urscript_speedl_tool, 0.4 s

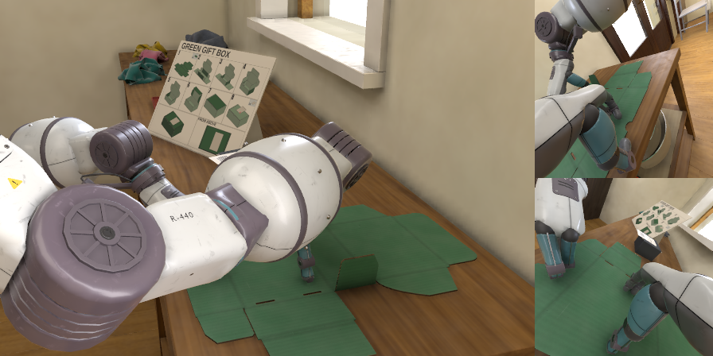R 46 514 896, 1 100 1, -30 -1 95, 104, tips 21 -5 154, 30 118 155, 6 122 154. L -140 534 860, 9 100 -4, -90 10 42, 28, tips 24 -24 133, 24 -92 135, 8 -55 93. Base. Camera 535, 0 38 93, 100 1 0

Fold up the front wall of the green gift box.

speedl(in_tool([0.000, 0.000, 0.000, 0.00, 0.00, 0.00]), a=5) # right
rq_move(37) # right
set_thumb([-0.001, -0.017, -0.004]) # right
set_index([0.000, 0.012, -0.002]) # right
set_middle([0.000, 0.004, 0.000]) # right
speedl(in_tool([-0.019, -0.023, 0.004, 0.00, 0.00, 0.00]), a=5) # left
rq_move(193) # left
set_thumb([0.000, 0.000, 0.000]) # left
set_index([0.000, 0.000, 0.000]) # left
set_middle([0.000, 0.000, 0.000]) # left
set_base([0.000, 0.000, 0.000])
